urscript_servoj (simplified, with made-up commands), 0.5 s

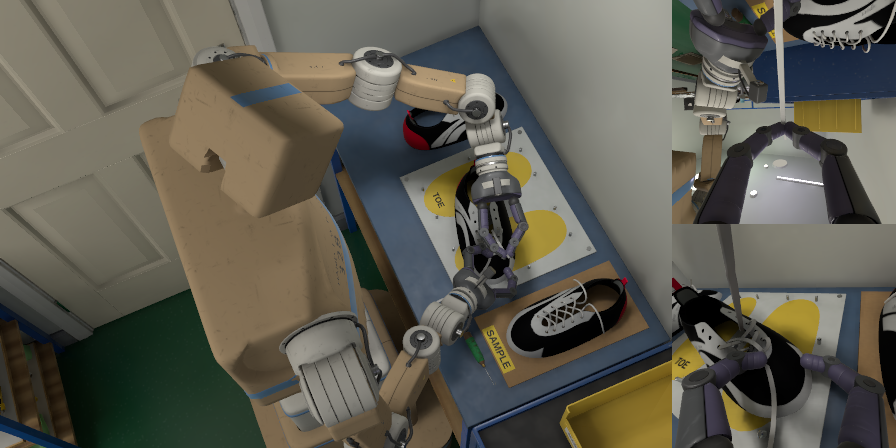R joints 0 9 -44 82 10 -14 116, 421 -41 43, 77 45 -45, 38 -89 -25, 34, tips 0 -26 130, 0 25 131. L joints 63 0 -77 34 -57 47 -75, 399 -83 212, -26 -92 -30, 96 -27 0, 0, tips 0 6 146, 0 -4 147. Torso joints 620. Base. Camera 51 -580 1660, 5 43 -90, 92 -37 -12
right: servoj([0.0058, 0.1608, -0.7732, 1.4282, 0.1743, -0.2412, 2.0265])
right: rq_move(186)
right: set_thumb([0.000, -0.026, 0.130])
right: set_index([0.000, 0.025, 0.131])
left: servoj([1.1077, 0.0003, -1.3459, 0.5927, -0.9974, 0.8150, -1.3022])
left: rq_move(255)
left: set_thumb([0.000, 0.006, 0.146])
left: set_index([0.000, -0.004, 0.147])
set_torso([0.620])
set_base([0.000, 0.000, 0.0000])

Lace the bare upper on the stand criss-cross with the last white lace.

right: servoj([0.0070, 0.1570, -0.7753, 1.4197, 0.1788, -0.2410, 2.0211])
right: set_thumb([0.000, -0.026, 0.132])
right: set_index([0.000, 0.025, 0.130])
left: servoj([1.1024, 0.0050, -1.2935, 0.6176, -1.0337, 0.7697, -1.3184])
left: set_thumb([0.000, -0.014, 0.135])
left: set_index([0.000, 0.025, 0.128])
set_torso([0.619])
set_base([0.000, 0.000, -0.0001])
